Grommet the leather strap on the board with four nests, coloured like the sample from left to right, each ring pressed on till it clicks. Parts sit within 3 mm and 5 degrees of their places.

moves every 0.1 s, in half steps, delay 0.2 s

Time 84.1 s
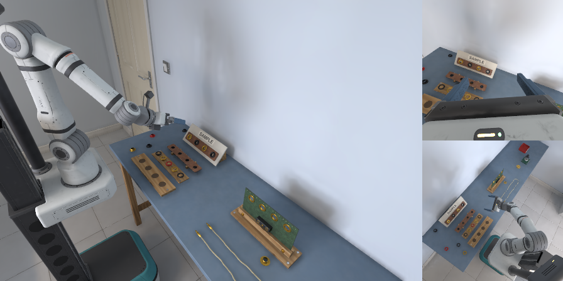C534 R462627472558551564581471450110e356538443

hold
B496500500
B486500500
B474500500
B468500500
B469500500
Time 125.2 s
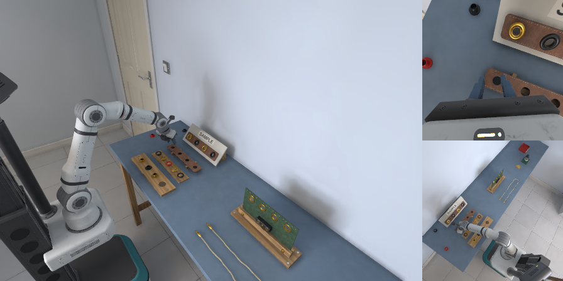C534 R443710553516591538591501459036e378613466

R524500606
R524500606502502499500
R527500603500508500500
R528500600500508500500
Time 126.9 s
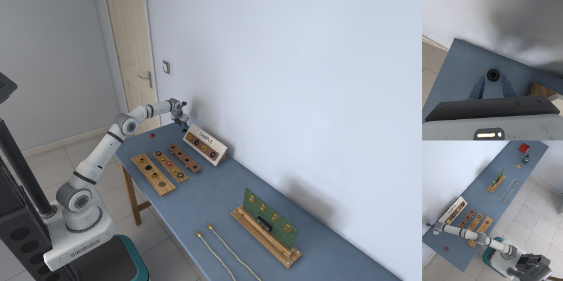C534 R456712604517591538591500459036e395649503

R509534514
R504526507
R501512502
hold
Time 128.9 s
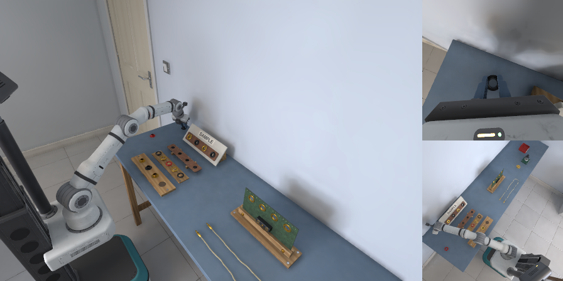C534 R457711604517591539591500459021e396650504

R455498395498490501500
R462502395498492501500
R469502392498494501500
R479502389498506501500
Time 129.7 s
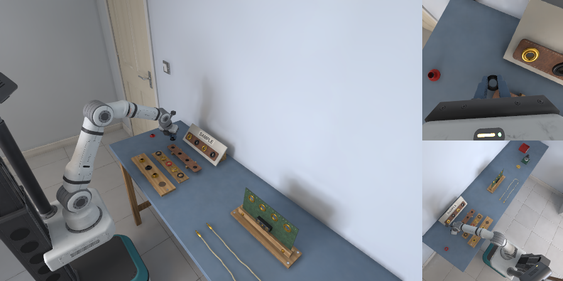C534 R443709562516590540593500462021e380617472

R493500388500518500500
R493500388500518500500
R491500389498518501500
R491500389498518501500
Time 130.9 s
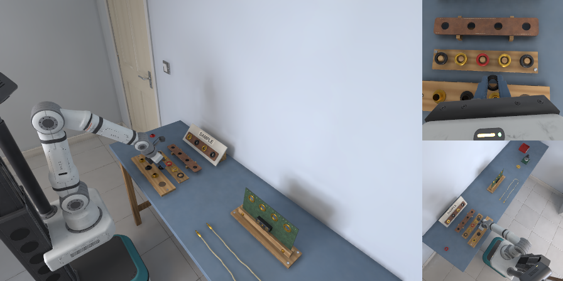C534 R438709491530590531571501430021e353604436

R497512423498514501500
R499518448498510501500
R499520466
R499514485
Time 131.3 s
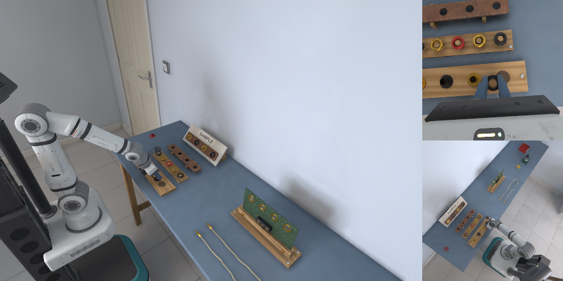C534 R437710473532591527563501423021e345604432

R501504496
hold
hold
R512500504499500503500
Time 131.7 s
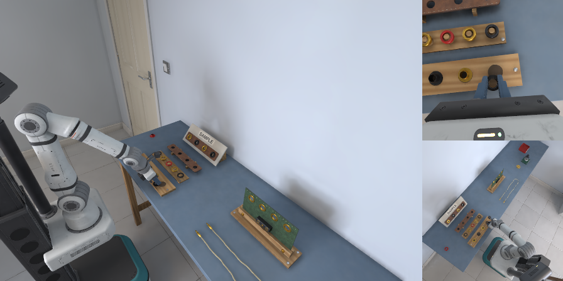C534 R436713467533591526561500421021e345604432

R522500507498500505500
R527502512496500508500
R525504511497500510500
R520508508
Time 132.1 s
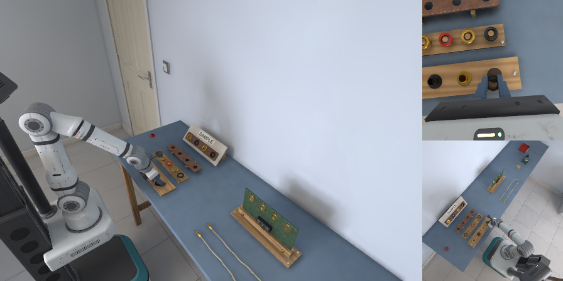C534 R439713468531592525561501421021e348604433

R512512504
hold
hold
hold
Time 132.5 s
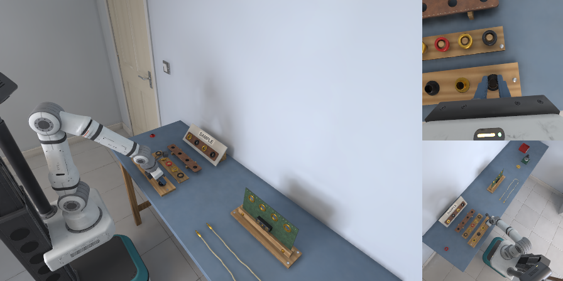C534 R443715470527593524561502421021e355604435

R500504500
R502508499
hold
R502504499
R503506501
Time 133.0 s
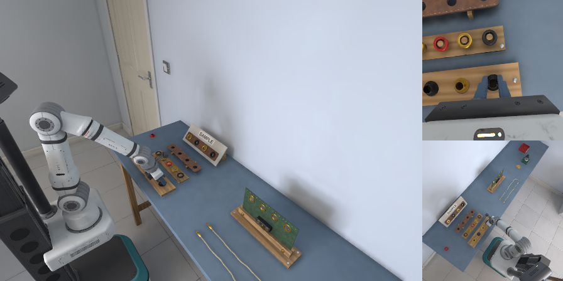C534 R443716470528593524561502421021e356604435

R503514501
R503522501
R503532501
R503532501
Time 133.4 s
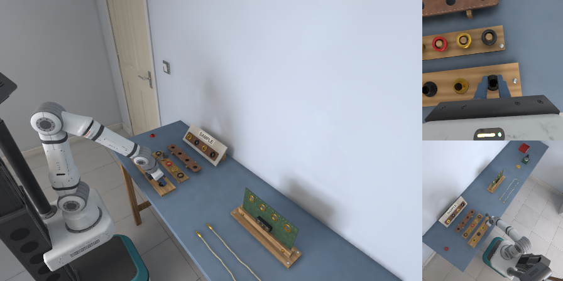C534 R443716469528593524561502421021e357604436

hold
hold
R502516499
R502504499499498503515
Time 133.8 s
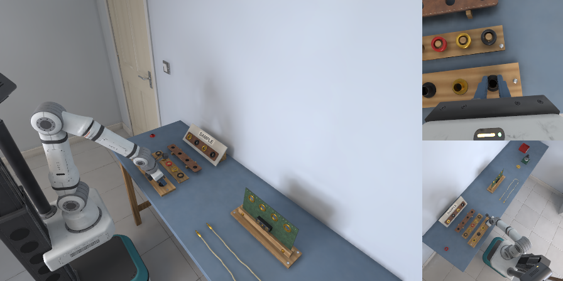C534 R443717470529593524561502420021e357604436

R502502499
hold
hold
R500502500
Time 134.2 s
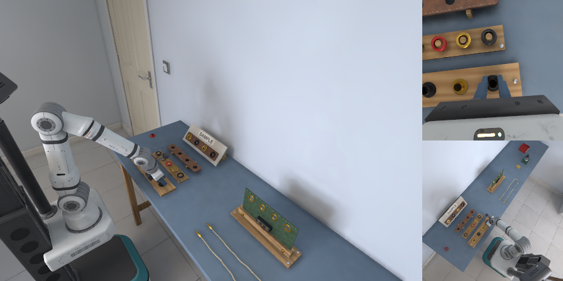C534 R443717470528593524561502421026e357604436

hold
R500500500
R500490500498498501500
R501476504498494501534
R506458519496486501500
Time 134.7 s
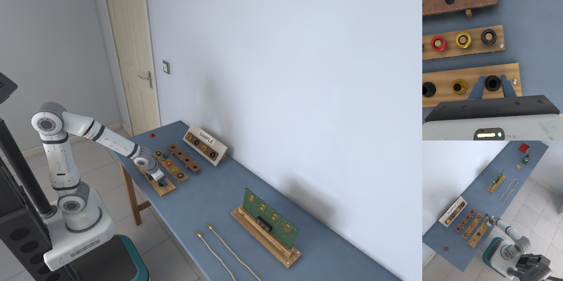C534 R443717469528593524561502421036e357604436

R512452534496480501500
R511466532494474500500
R506486523492468501500
R506498523490464501500
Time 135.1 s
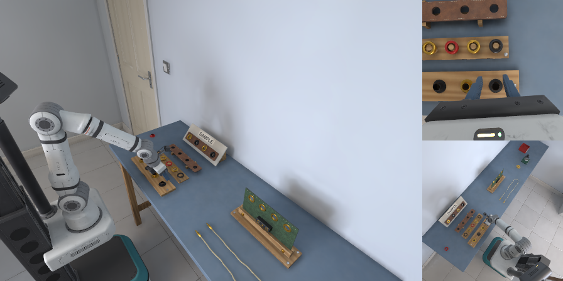C534 R445709474525594524570500428050e355604435

R511502532490464501500
R514502540492464501500
R515500544492462501500
R516500545489462499500
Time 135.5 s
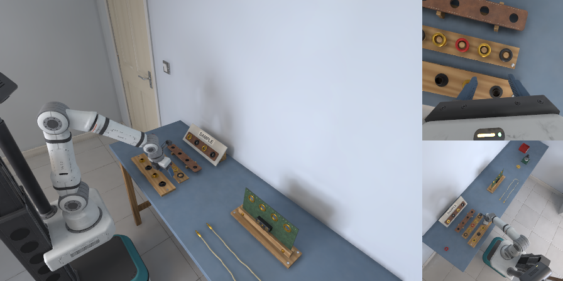C534 R446708479519596523584497446070e360604437

R516500545489464499500
R517500545492464501500
R517500545492464501500
R516502545492464501500
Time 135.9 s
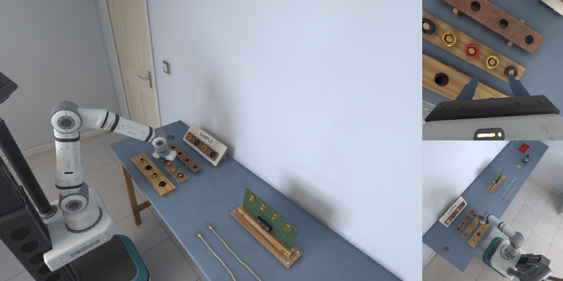C534 R450708489512597520596494474070e368606442

R516500545490464501500
R517500545492464501500
R517500543491464499500
R515500544491464499500
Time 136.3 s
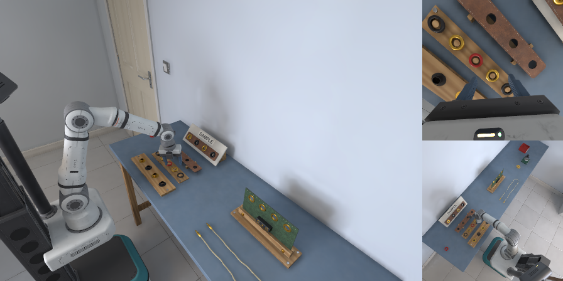C534 R453708499506599515600494500070e376608448

R515500544490464501500
R514502535490464501500
R512500528492464501500
R512500530492464501500
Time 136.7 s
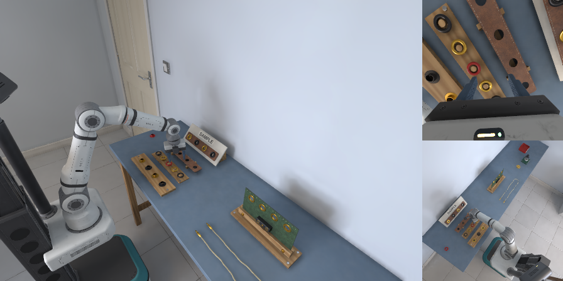C534 R457708508502600510596495527070e383612455

R516502541492464501500
R521506556492468501500
R524506564491472499500
R519506550494480500500
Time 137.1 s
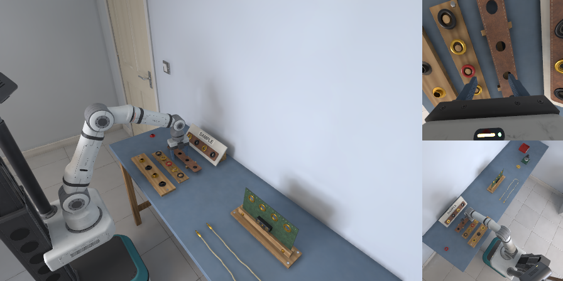C534 R460709515500600504586498551070e388616461

R512504530497486499500
R506498511500494500500
R501498504500498500500
hold
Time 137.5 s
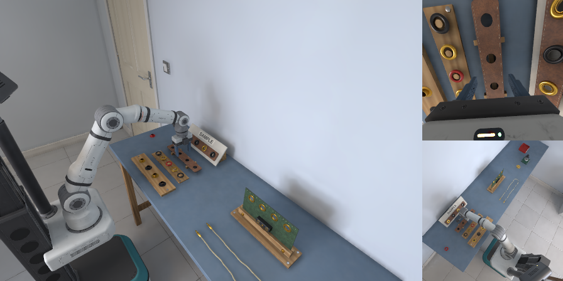C534 R463710524500600500578500562070e394621469

hold
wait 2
R497508499
R497518499
R498528501500498500500
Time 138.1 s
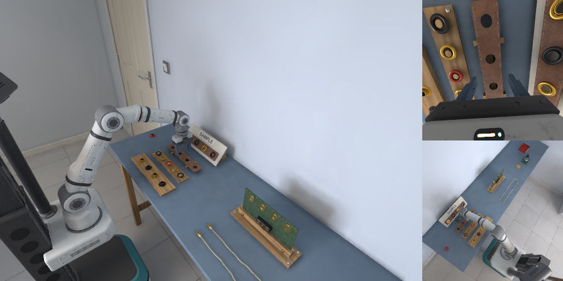C534 R463710524500600500578500563070e394622469

R498532501
R498530501
R500520500
R500510500
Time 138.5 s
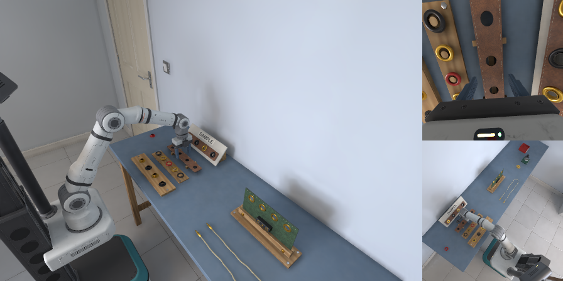C534 R463715524500600500578500563070e395623470

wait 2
R500500500500500500460
R500500500500500500460
R500500500500500500460
hold
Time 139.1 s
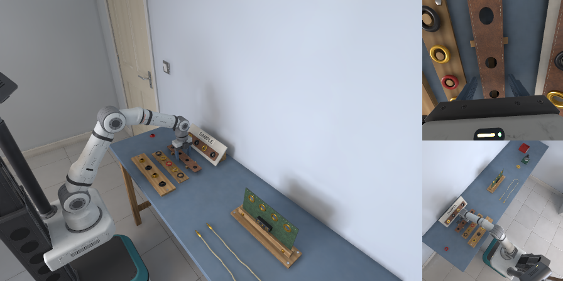C534 R463718524500600500578500563070e396623470

R499500498500500500460
R499500498500500500460
R500500500500500500490
R500500500500500500490
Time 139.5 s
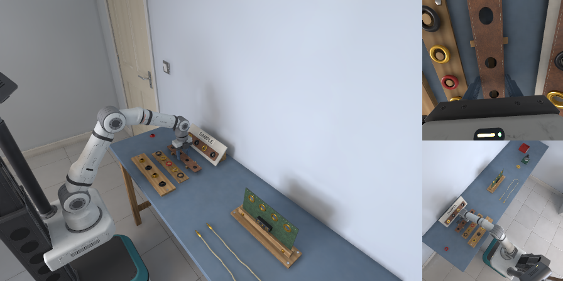C534 R463718524500600500578500563053e396623470

R500500500500500500490
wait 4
R500488500
R495476498
R480466486
R462462469
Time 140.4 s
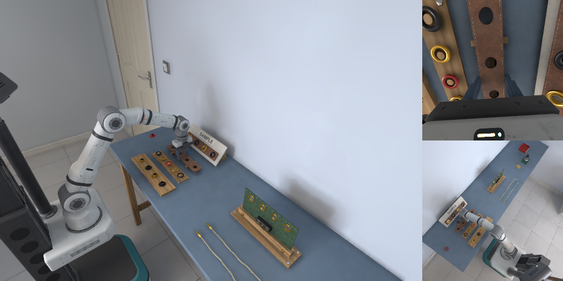C534 R463716524500600500578500563053e396623470

R441474452
R427488441
R418498435
R420500434
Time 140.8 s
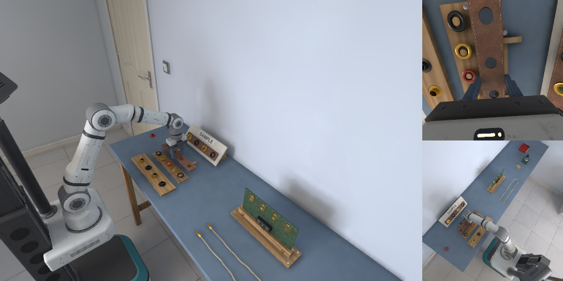C534 R454711517500600500578500563053e388617464

R427504441
R436508448
R453510463
R473510477
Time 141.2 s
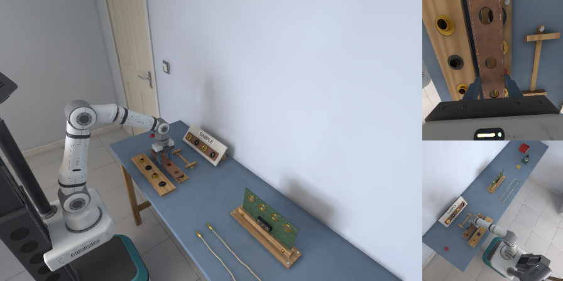C534 R440711505500600500578500563053e375609454

R489506491
hold
hold
hold
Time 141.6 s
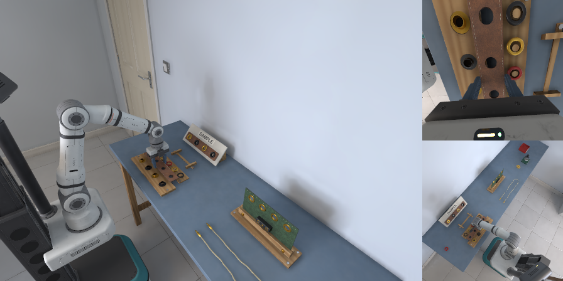C534 R433713500500600500578500563053e370607450

R494500494
R482498485
R467496473
R459496466
R462498469
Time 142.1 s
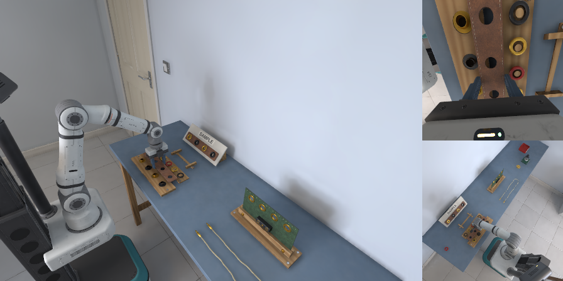C534 R431713498500600500578500563053e368607449

R471502478
R483508489
R492510494
R497506497
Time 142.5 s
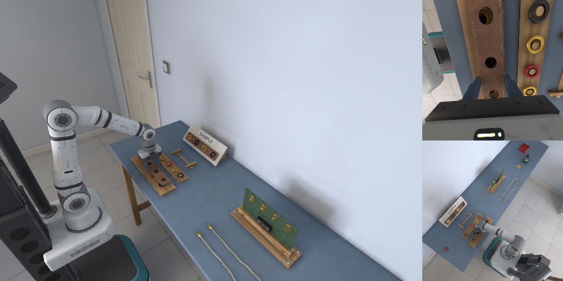C534 R424712493500600500578500563053e361605443

R499502498
hold
hold
R500504500
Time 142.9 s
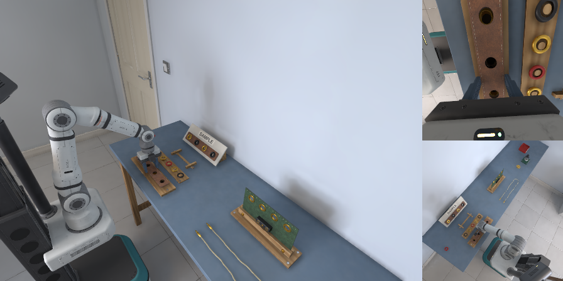C534 R422714491500600500578500563053e361605443

R500508500
R501512502
R501514502
R500514500
R500514500
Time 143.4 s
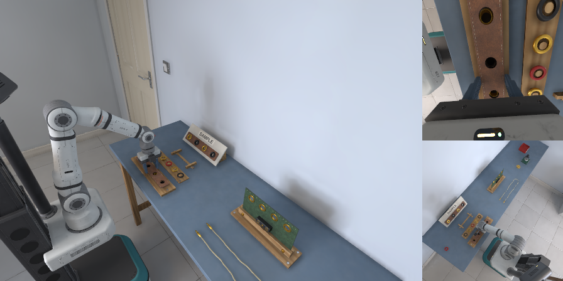C534 R422716491500600500578500563053e362605444

hold
hold
R500504500500500500511
hold
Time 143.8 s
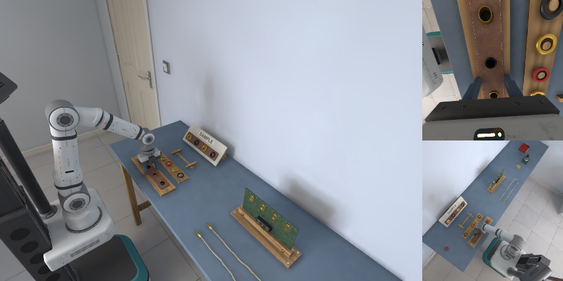C534 R422718491500600500578500563053e363605444

hold
hold
R495502498
R496492499502502499500
R499478503504506499487
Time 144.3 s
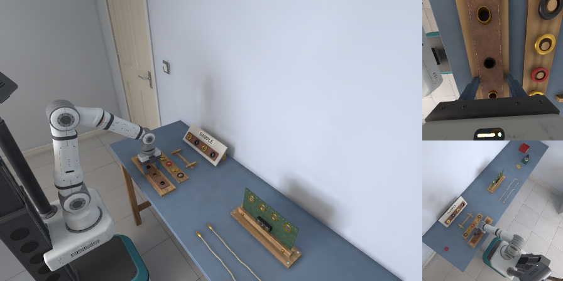C534 R423718492500600500578500563063e363605445

R503464514506514500500
R507460525509520501500
R507472525513528502500
R505486520516532503500
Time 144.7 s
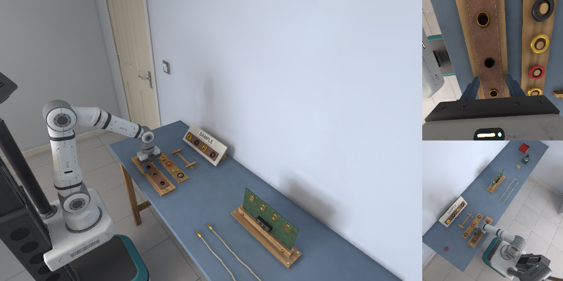C534 R423714493500600502581499559055e361605443

R504496518516534503500
R506498519515534501500
R505498521517534500500
R506498523518534502500
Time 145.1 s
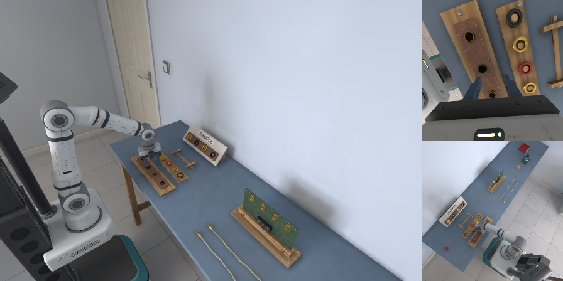C534 R424710497500599511590496543050e360604442

R506498523516534503500
R508500523515534501500
R507498521517534500500
R508498523517534500500
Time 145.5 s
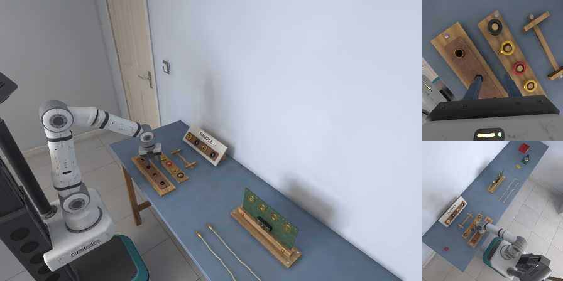C534 R425710502503597523599493515050e359604441

R509498526516534503500
R509500531516534503500
R511500538516534503500
R512498542517534500500
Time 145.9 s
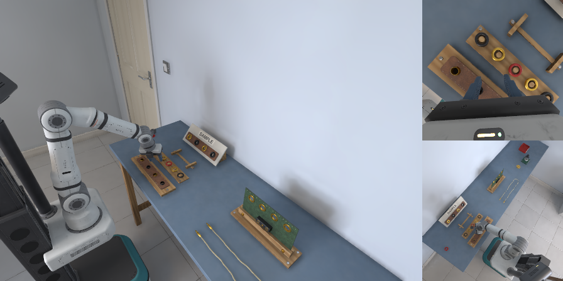C534 R427710507509594533599494489050e359604441

R515498544515532501500
R512500536513528502500
R509500526511520501500
R503500516506512500500
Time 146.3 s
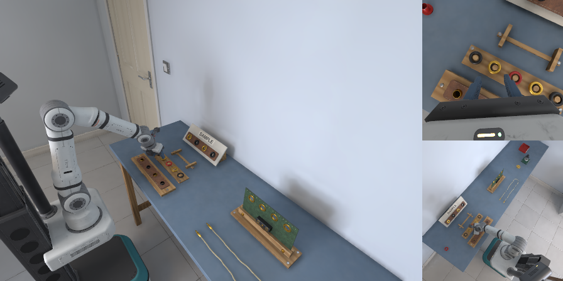C534 R429710515516591539595497468050e360605443

R502500506502506499500
hold
hold
hold
